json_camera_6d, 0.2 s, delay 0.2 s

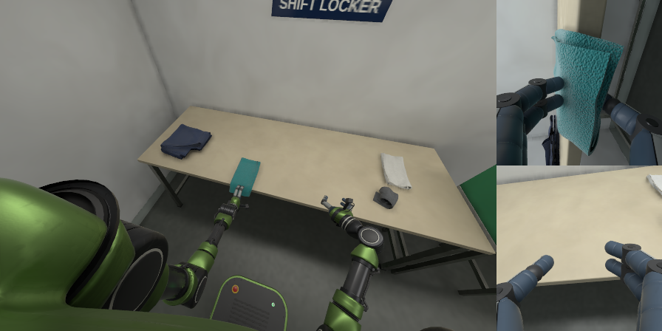R 409 164 783, 26 -34 91, 95 23 -18, 60, tips 0 -39 145, 12 38 147, -12 38 147. L -46 156 1036, 27 -59 76, -6 78 62, 32, tips 0 24 144, 12 -26 146, -12 -25 146. Base. Head 18 50. Camera 1689, 0 -64 -77
{"right": {"position": [0.409, 0.164, 0.783], "rotation": [0.149, -0.912, -0.381, 0.955, 0.233, -0.184], "gripper": 0.060, "thumb": [0.000, -0.039, 0.145], "index": [0.012, 0.038, 0.147], "middle": [-0.012, 0.038, 0.147]}, "left": {"position": [-0.046, 0.156, 1.036], "rotation": [0.961, 0.215, -0.175, -0.061, 0.779, 0.624], "gripper": 0.032, "thumb": [0.000, 0.024, 0.144], "index": [0.012, -0.026, 0.146], "middle": [-0.012, -0.025, 0.146]}, "base": [0.000, 0.000, 0.000], "head": [0.314, 0.874]}

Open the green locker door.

{"right": {"position": [0.409, 0.164, 0.782], "rotation": [0.149, -0.913, -0.381, 0.955, 0.233, -0.184], "gripper": 0.060, "thumb": [0.000, -0.039, 0.145], "index": [0.012, 0.037, 0.147], "middle": [-0.012, 0.038, 0.146]}, "left": {"position": [-0.047, 0.155, 1.034], "rotation": [0.961, 0.216, -0.174, -0.061, 0.779, 0.625], "gripper": 0.000, "thumb": [0.000, 0.009, 0.141], "index": [0.012, -0.011, 0.143], "middle": [-0.012, -0.012, 0.143]}, "base": [0.000, 0.000, 0.000], "head": [0.317, 0.875]}
